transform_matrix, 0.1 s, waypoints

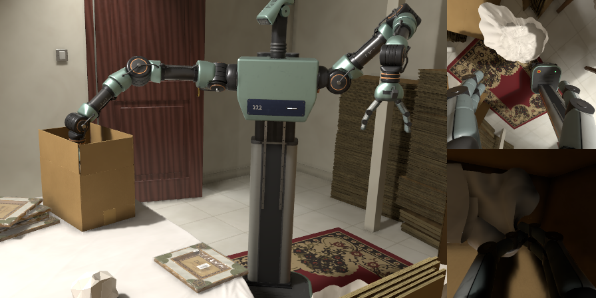R 336 -764 104, -8 -9 -99, -49 -86 12, 0, tips 0 -1 144, 12 2 147, -12 -1 145. L 416 355 388, 2 1 -100, -4 -100 -1, 125, tips 0 72 146, 12 -70 147, -12 -70 147. Camera 2016 -19 679, -97 -10 -24, -11 99 3
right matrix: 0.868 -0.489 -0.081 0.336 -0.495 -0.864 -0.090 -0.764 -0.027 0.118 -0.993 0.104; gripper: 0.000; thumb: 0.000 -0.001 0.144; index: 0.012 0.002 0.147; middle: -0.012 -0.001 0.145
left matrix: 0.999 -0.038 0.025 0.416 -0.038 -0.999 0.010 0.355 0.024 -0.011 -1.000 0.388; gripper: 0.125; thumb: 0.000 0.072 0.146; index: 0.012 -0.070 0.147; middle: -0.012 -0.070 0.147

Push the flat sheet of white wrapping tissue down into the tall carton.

right matrix: 0.869 -0.488 -0.086 0.337 -0.494 -0.864 -0.092 -0.761 -0.029 0.123 -0.992 0.108; gripper: 0.015; thumb: 0.000 -0.023 0.145; index: 0.012 0.021 0.146; middle: -0.012 0.019 0.146
left matrix: 0.987 -0.143 0.076 0.416 -0.143 -0.990 -0.002 0.350 0.075 -0.009 -0.997 0.389; gripper: 0.105; thumb: 0.000 0.061 0.146; index: 0.012 -0.059 0.147; middle: -0.012 -0.059 0.147
